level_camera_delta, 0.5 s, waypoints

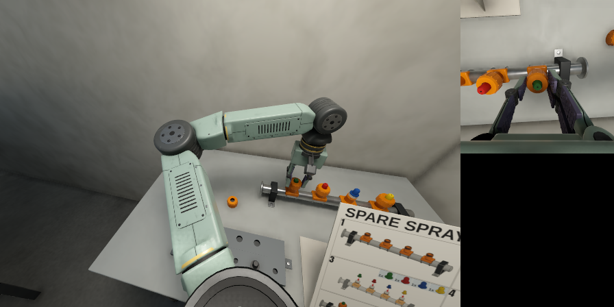R 229 417 343, 0 100 0, -95 0 31, 38. Base. Camera 534, 0 65 76, 100 0 0

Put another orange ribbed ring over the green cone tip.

R501503500500605500490 B500500500
